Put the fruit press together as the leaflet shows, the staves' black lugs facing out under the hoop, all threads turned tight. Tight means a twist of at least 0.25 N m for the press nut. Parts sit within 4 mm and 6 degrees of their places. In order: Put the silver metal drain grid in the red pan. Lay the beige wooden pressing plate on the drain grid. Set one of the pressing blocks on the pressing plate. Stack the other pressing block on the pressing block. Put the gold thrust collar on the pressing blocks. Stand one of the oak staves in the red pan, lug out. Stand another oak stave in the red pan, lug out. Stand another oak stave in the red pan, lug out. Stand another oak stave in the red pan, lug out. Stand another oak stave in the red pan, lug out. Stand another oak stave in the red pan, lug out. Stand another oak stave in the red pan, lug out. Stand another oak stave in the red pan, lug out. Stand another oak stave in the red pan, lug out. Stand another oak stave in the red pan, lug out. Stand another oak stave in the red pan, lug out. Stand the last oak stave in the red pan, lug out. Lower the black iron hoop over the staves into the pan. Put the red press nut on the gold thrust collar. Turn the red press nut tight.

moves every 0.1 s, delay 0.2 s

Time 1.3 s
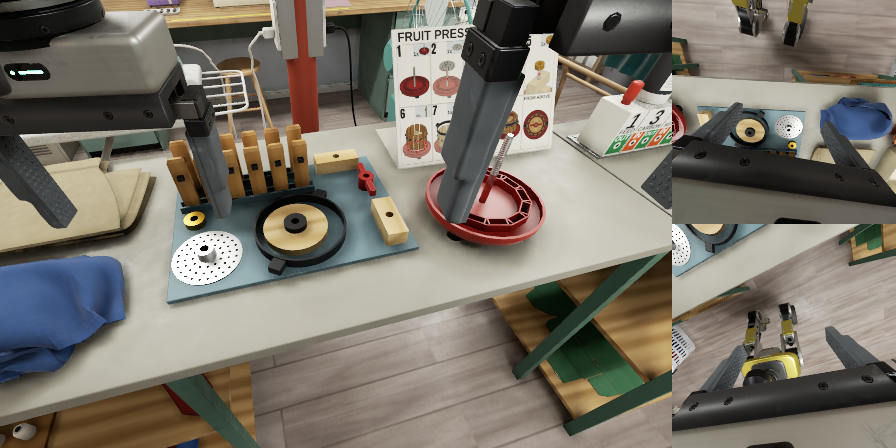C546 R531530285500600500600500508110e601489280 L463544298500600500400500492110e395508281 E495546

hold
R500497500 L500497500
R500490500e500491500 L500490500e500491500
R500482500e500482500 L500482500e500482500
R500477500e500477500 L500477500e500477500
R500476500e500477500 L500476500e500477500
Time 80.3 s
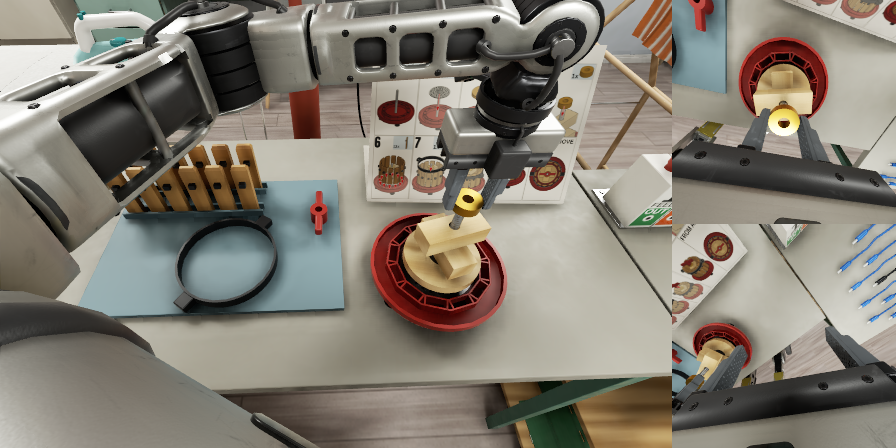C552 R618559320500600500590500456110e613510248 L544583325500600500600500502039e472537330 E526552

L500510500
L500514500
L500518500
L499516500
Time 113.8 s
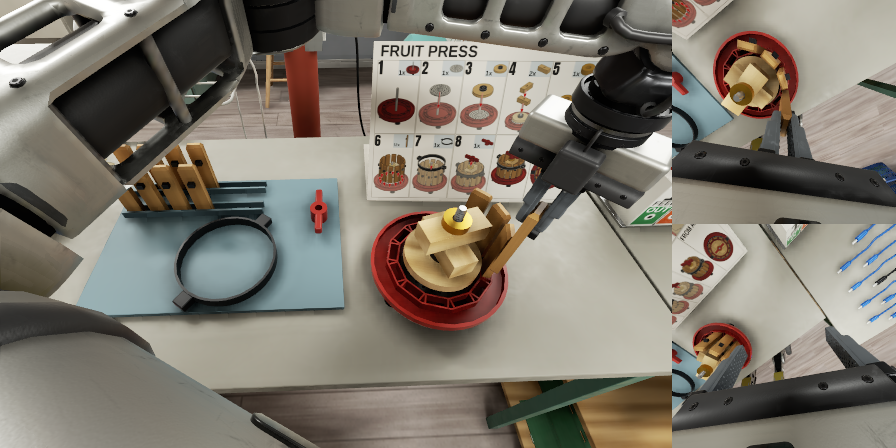C552 R618558320500600500590500456110e612510248 L558581312500600500572500431011e487521324 E526552

L499516500
L499506500
hold
hold
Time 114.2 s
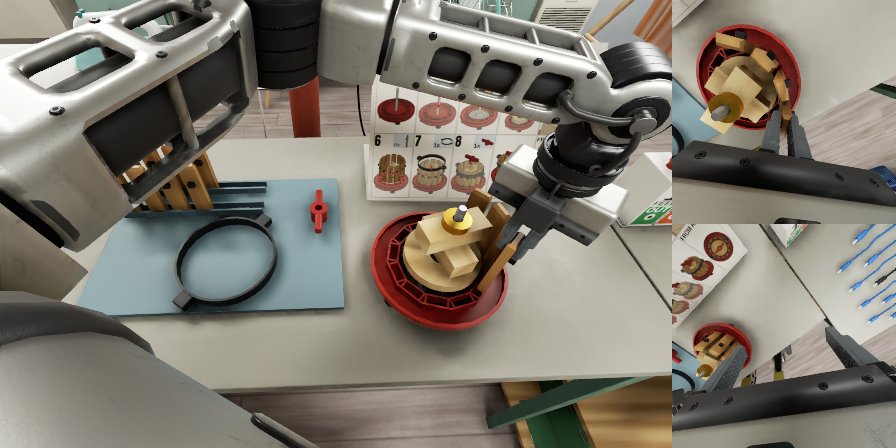C552 R618558320500600500590500456110e612510248 L558590312500600500572500431011e488526324 E526552

L500500500
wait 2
L499501500
L498502499
L498504499
L498505499
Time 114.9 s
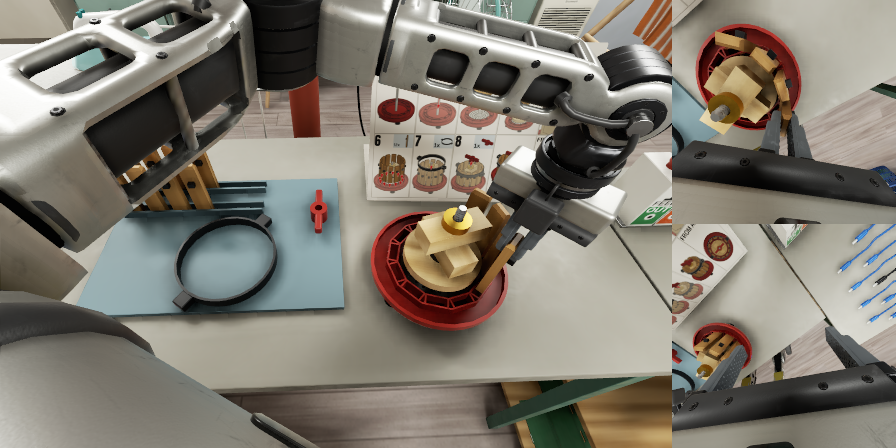C552 R618558320500600500590500456110e612510248 L558591312500600500572500431011e487526325 E526552

L499506500
L500506500
L500505500
L500505500
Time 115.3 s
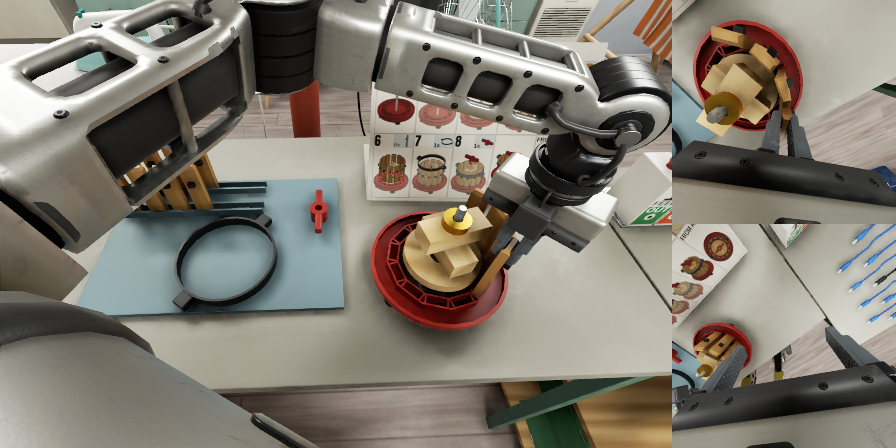C552 R618558320500600500590500456110e613510248 L557593312500600500572500431011e487528325 E526552

L500506500
L500506500
L500505500
L500503500
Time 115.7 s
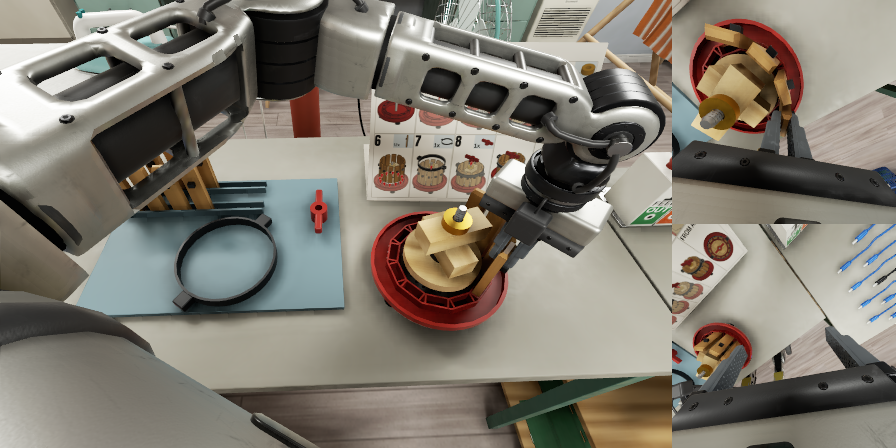C552 R618558320500600500590500456110e612510248 L557596312500600500572500431011e487529325 E526552

hold
hold
L500500500500500500510
L500500500500500500506
hold
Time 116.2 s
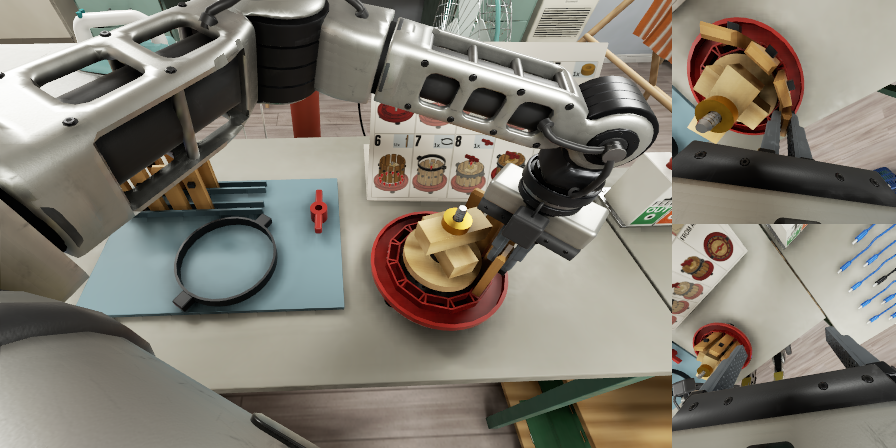C552 R618558320500600500590500456110e612510248 L557596312500600500572500431011e487529325 E526552

L500491500
L499477500
L493464503500501500500
L482457507500503500500
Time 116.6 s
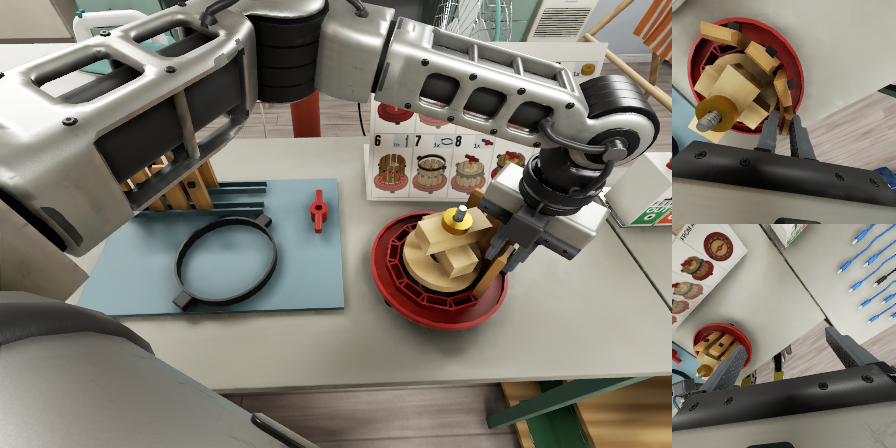C552 R618558320500600500590500456110e612510248 L557594312500600500572500431017e487527325 E526552

L469463512500506500500
L457479517500508501507
L450494520500509501500
L448503521500509500500
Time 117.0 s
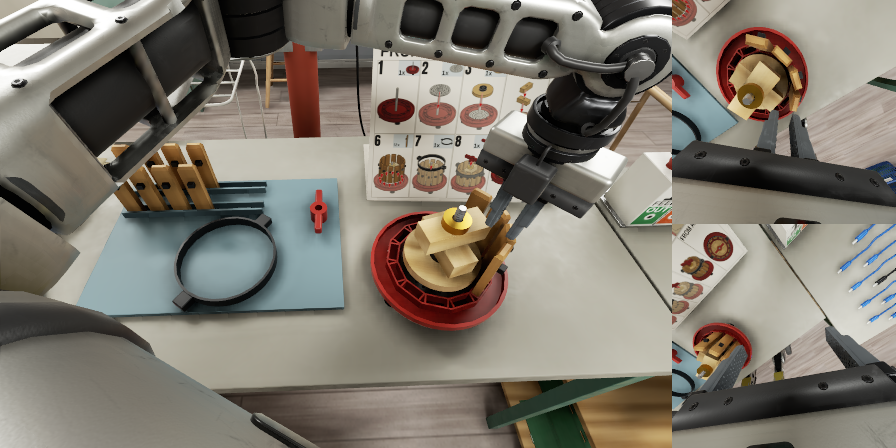C552 R618558320500600500590500456110e612510248 L548578316501600500568500427018e474519330 E526552

L448507521500509500500
L448508520499510501500
L448508520500510501500e449501499
L448508521500509501500
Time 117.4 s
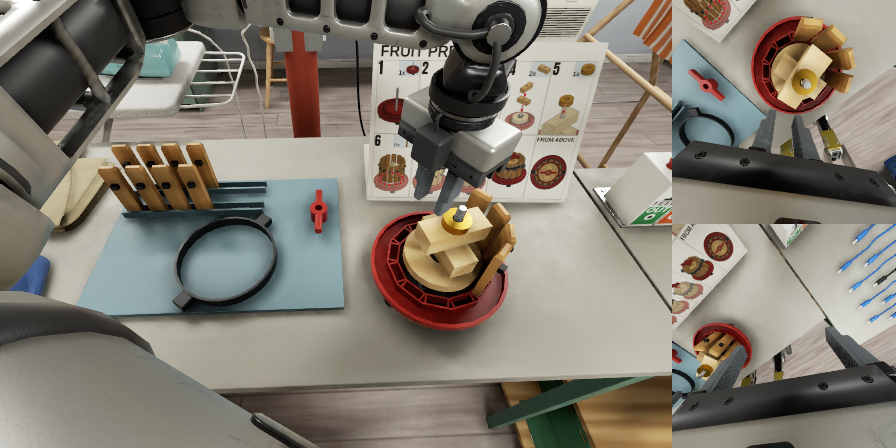C552 R619558320500600500590500456110e613510248 L526579325501600501557500418024e451521334 E526552

L449508521500509500500
L448508521500509500500
L448508520500509501500
L448508520500510501500
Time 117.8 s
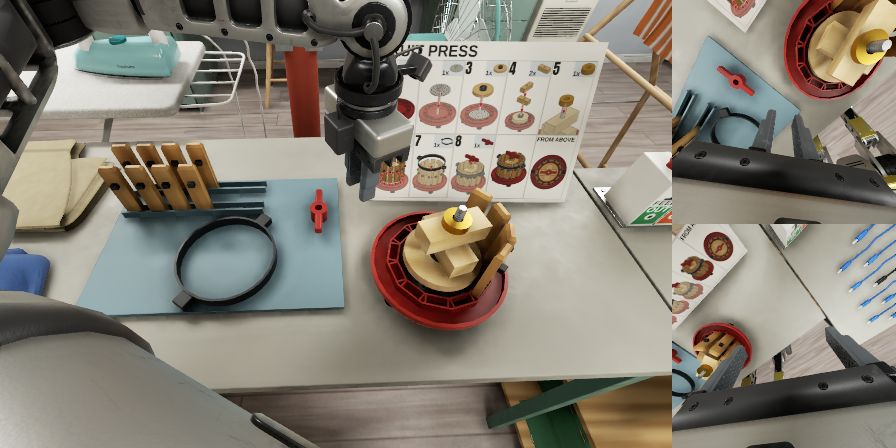C552 R618558320500600500590500456110e612510248 L503583334501600500545500411024e428523330 E526552

L449508521500510500500
L448508521500509500500
L448507521500509501500
L448507521500510501500
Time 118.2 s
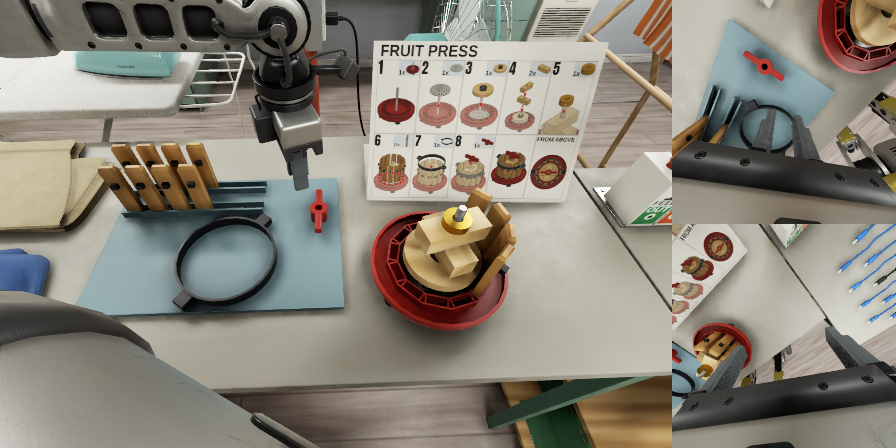C552 R619558320500600500590500456110e612510248 L481586343501600500532500405024e409526321 E526552

L449508521500510500500
L448508520500510500500
L448507521500509501500
L449507521500509501500
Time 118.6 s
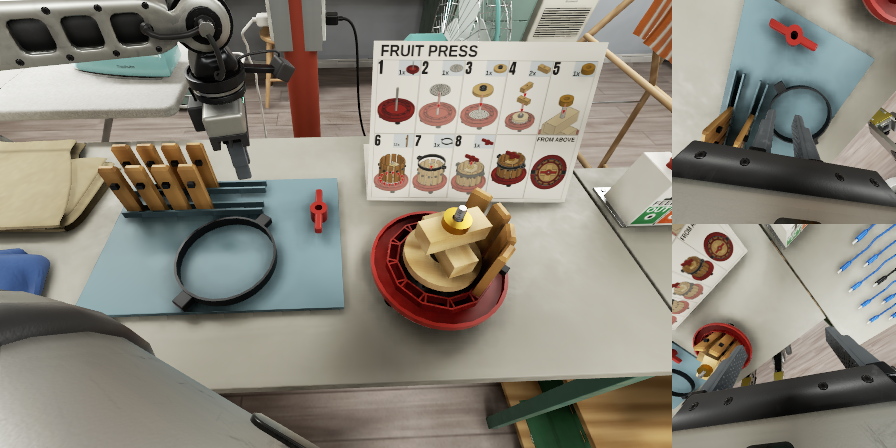C552 R618558320500600500590500456110e612510248 L459589352501600500518500402024e397528311 E526552

L456507518500509500500
L465505514501507500500
L479503508501504500500
L491501503500502501500
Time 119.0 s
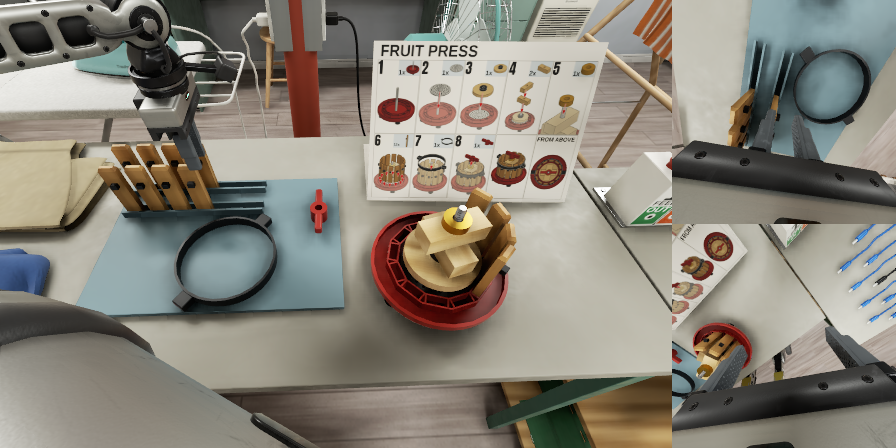C552 R619558320500600500590500456110e613510248 L438592360501600500506500400024e392529305 E526552

L498500501
hold
hold
hold
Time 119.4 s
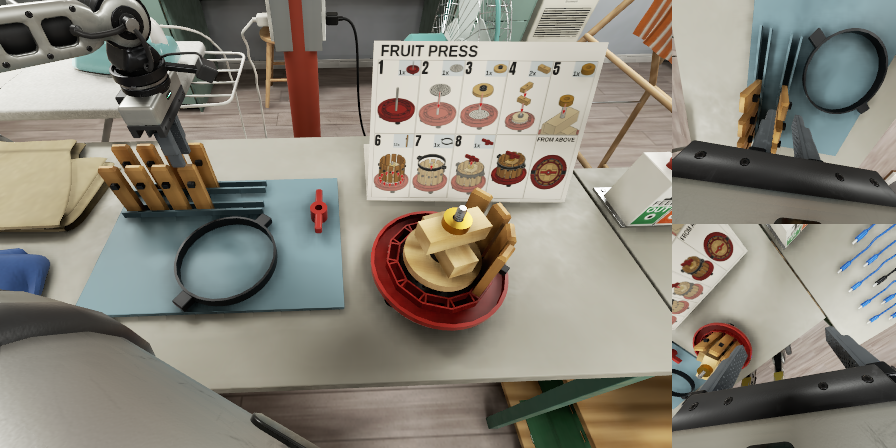C552 R618558320500600500590500456110e612510248 L434593361500600500503500400024e391529304 E526552

hold
L500502500
L500509501500499500500
L500517501
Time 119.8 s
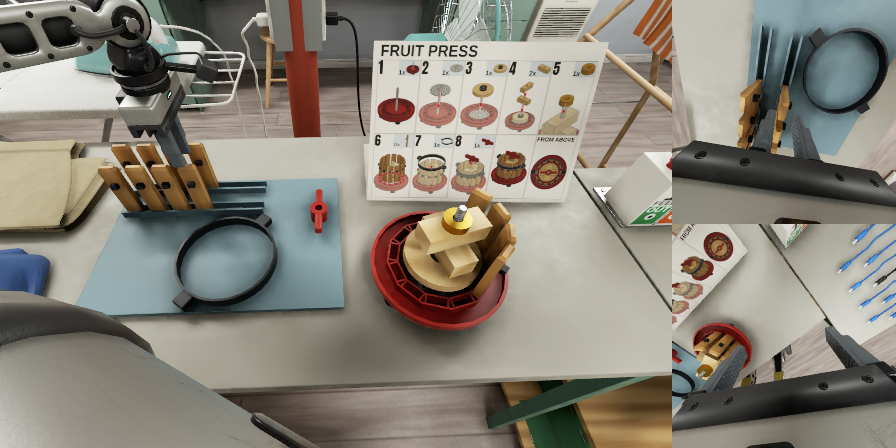C552 R618558320500600500590500456110e612510248 L434593361500600500503500400024e391529304 E526552

L500520501e501500503
L499519500e502500504
L500513500e501499502
L500507500500500500476
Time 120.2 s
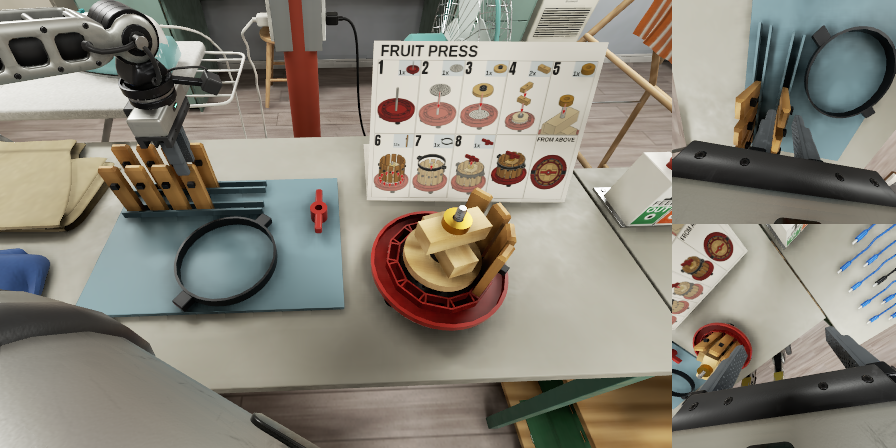C552 R618558320500600500590500456110e613510248 L434600362500600500504500400024e392529305 E526552

hold
hold
hold
L500498500
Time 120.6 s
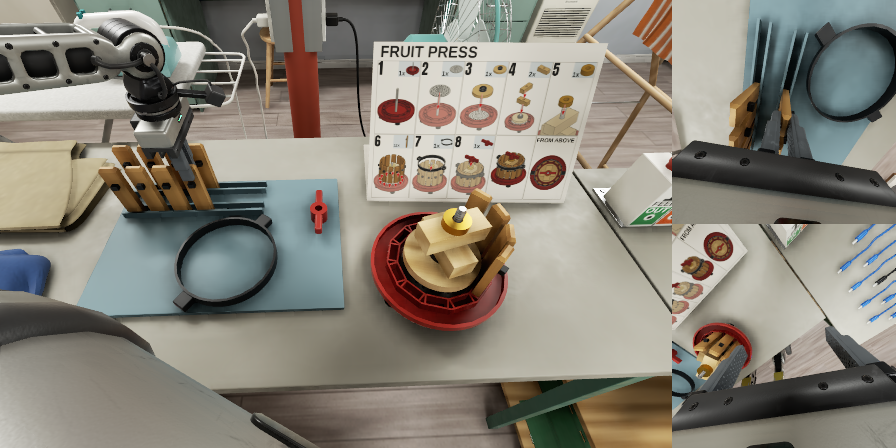C552 R618558320500600500590500456110e613510248 L434603362500600500504500400011e393529306 E526552

L500486500
L503474500500497499500
L519475497500486499500
L536483494500474500500
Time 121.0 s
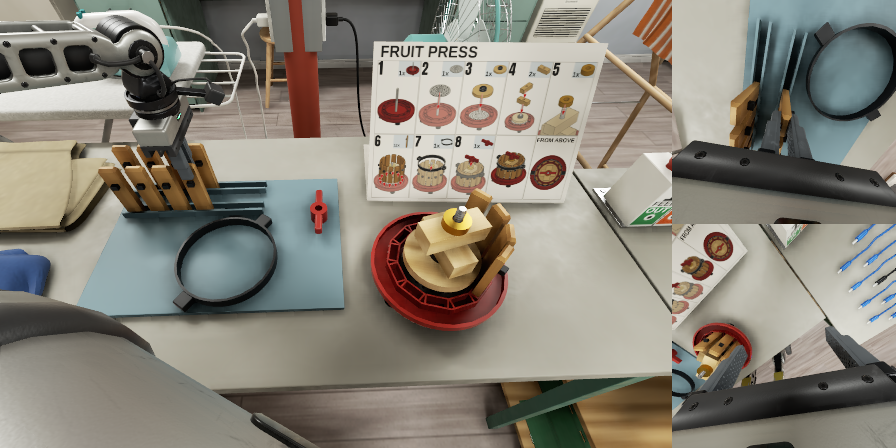C552 R619558320500600500590500456110e613510248 L434599362500600500504500400011e392529305 E526552

L547489493500468501500
L549492493500465500500
L549494492500464500500
Re500501500 L550495492500463500500e526494523
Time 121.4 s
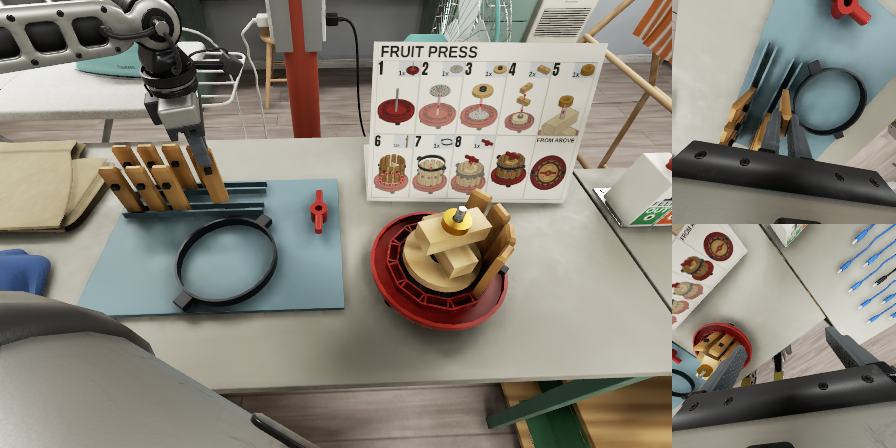C552 R618558320500600500590500456110e612510248 L450592359500600500541500409011e398528312 E526552

L550494492500464499500
L550493492500464499500
L550494492500463500500
L550494493500463500500
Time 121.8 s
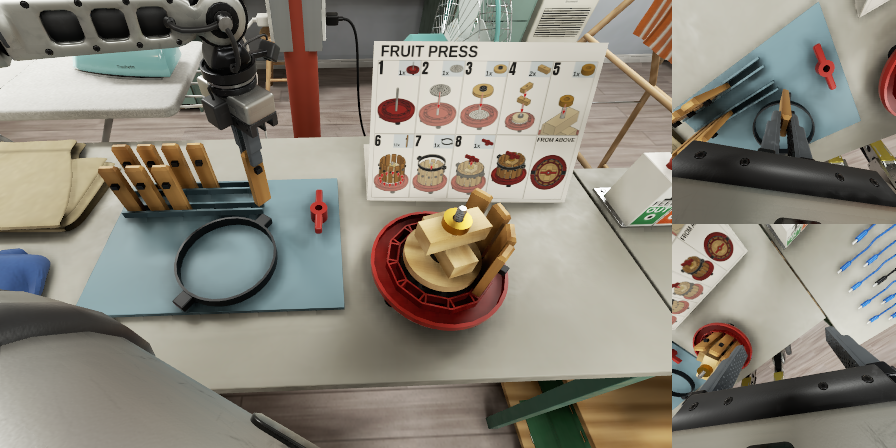C552 R618558320500600500590500456110e612510248 L471589356500600500582500442011e410526322 E526552

L550494493500464499500
L549494492500464499500e540495516
L549494492500463500500e543493514
L549493492500463500500
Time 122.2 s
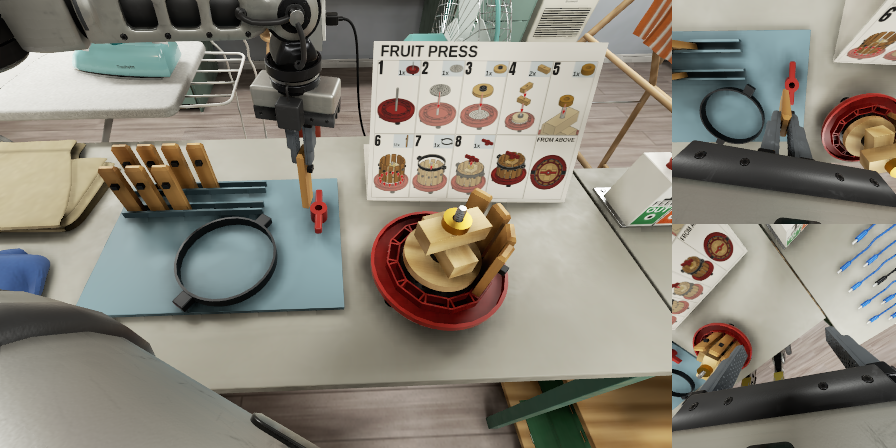C552 R618558320500600500590500456110e612510248 L493586352500600500600500492011e427524330 E526552

L549494492500464500500
L550494492500464499500
L550494493500464499500
L550494493500464500500
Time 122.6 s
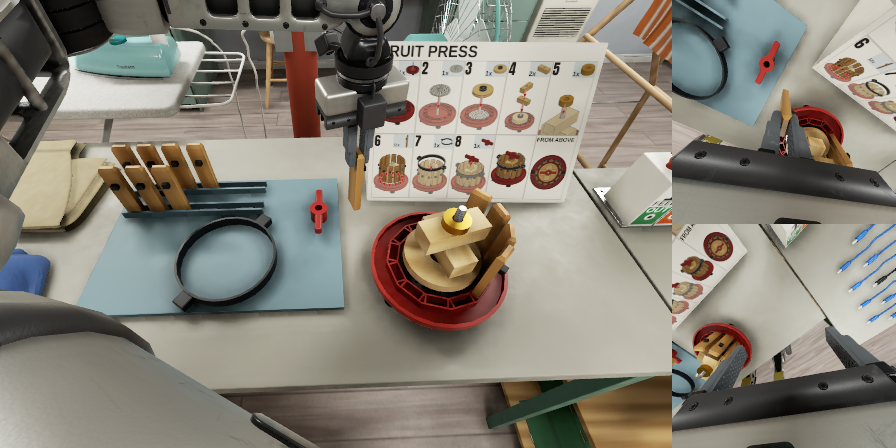C552 R618558320500600500590500456110e613510248 L514584349500600500590500544011e446523334 E526552

L549494492500464500500
L549495492501464500500
L545502493501467500500
L538511494500472499500
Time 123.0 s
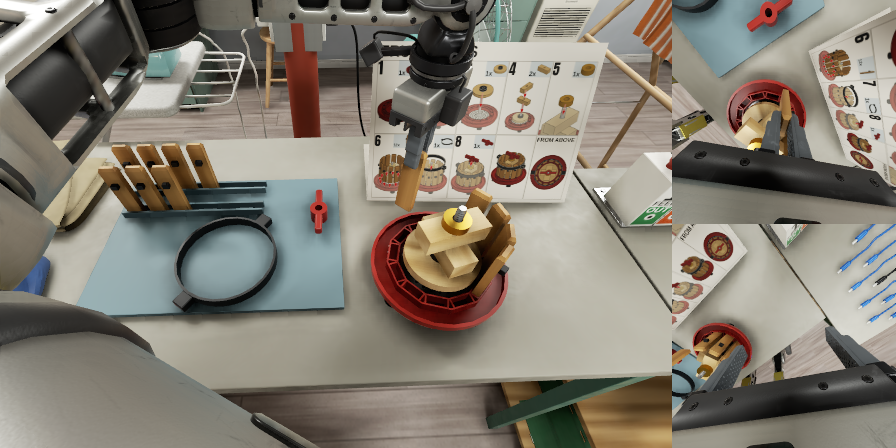C552 R618558320500600500590500456110e612510248 L535581345500600500555500584011e467522332 E526552

L522521497500483499500
L508524500
L500517500
L499506500
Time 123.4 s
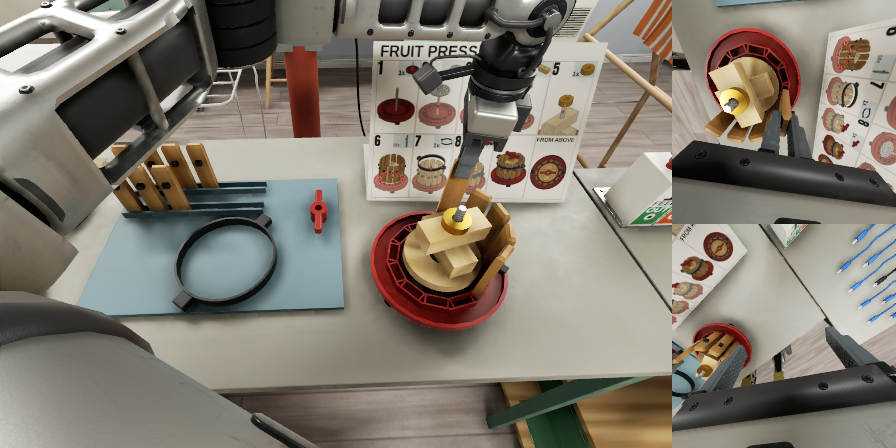C552 R618558320500600500590500456110e612510248 L549587343500600500524500597011e478526329 E526552

L500501500500500500500
L500500500
hold
hold
